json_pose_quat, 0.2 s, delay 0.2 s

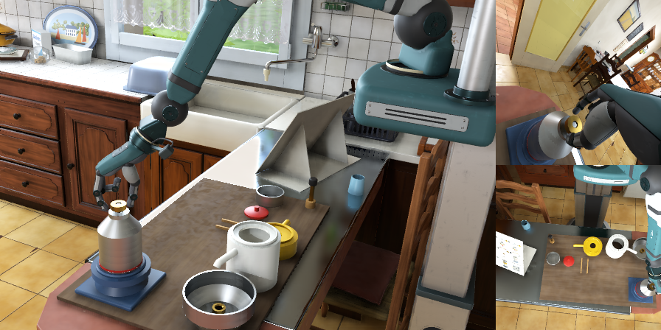R 581 354 223, 0 0 -100, 84 54 0, 23, tips 9 20 124, 21 71 125, 6 45 70. Camera -49 1162 750, 35 -85 -39, -91 -40 6
{"arm": {"position": [0.581, 0.354, 0.223], "rotation": [0.001, -0.479, -0.878, 0.001], "gripper": 0.023, "thumb": [0.009, 0.020, 0.124], "index": [0.021, 0.071, 0.125], "middle": [0.006, 0.045, 0.070]}}

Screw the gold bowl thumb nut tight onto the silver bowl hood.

{"arm": {"position": [0.580, 0.354, 0.223], "rotation": [0.000, -0.480, -0.878, 0.001], "gripper": 0.001, "thumb": [0.001, 0.037, 0.124], "index": [0.029, 0.055, 0.124]}}
